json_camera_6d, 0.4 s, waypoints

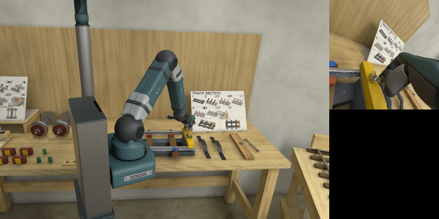R 158 119 1494, 9 77 64, 58 -56 59, 0, tips 21 44 80, 17 49 125, 6 44 75. Base. Camera 781, 4 -93 -37
{"arm": {"position": [0.158, 0.119, 1.494], "rotation": [-0.807, -0.320, 0.497, 0.585, -0.557, 0.590], "gripper": 0.000, "thumb": [0.021, 0.044, 0.080], "index": [0.017, 0.049, 0.125], "middle": [0.006, 0.044, 0.075]}, "base": [0.000, 0.000, 0.000]}

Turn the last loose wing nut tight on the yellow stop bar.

{"arm": {"position": [0.145, 0.126, 1.475], "rotation": [-0.808, -0.320, 0.495, 0.583, -0.558, 0.591], "gripper": 0.000, "thumb": [0.021, 0.044, 0.081], "index": [0.017, 0.048, 0.124], "middle": [0.006, 0.043, 0.075]}, "base": [0.000, 0.000, 0.000]}
